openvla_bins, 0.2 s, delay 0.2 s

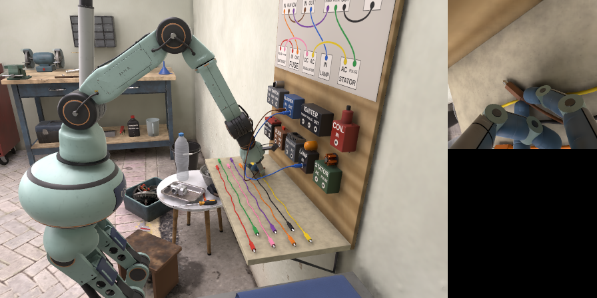R 142 77 1244, 37 62 69, -58 74 -35, 18, tips 0 29 102, 8 6 145, -10 5 146. Base. Camera 547, 1 -93 -37

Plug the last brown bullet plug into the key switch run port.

128 128 128 128 128 128 1 128 128 128 128 129 128 128 128 128 128 128 128
